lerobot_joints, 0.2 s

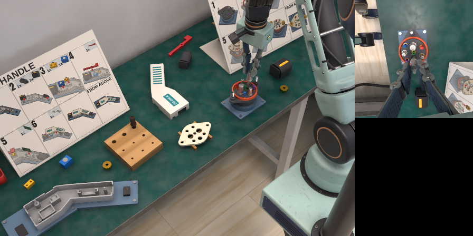R joints 9 32 -15 108 12 42 47, 469 -168 153, 0 0 -100, 98 21 0, 15. Torso joints 380. Base. Camera -213 609 1116, 53 -37 -76, -62 -79 -4
{"j1.pos": 8.9, "j2.pos": 32.1, "j3.pos": -15.1, "j4.pos": 107.9, "j5.pos": 12.2, "j6.pos": 41.7, "j7.pos": 46.9, "grip.pos": 11, "t1.pos": 380.2, "forward.pos": 0.0, "left.pos": 0.0, "turn_left.pos": 0.0}

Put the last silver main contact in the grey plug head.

{"j1.pos": 9.1, "j2.pos": 32.5, "j3.pos": -15.0, "j4.pos": 108.0, "j5.pos": 12.4, "j6.pos": 41.2, "j7.pos": 46.7, "grip.pos": 7, "t1.pos": 380.3, "forward.pos": -0.2, "left.pos": 0.0, "turn_left.pos": 0.0}
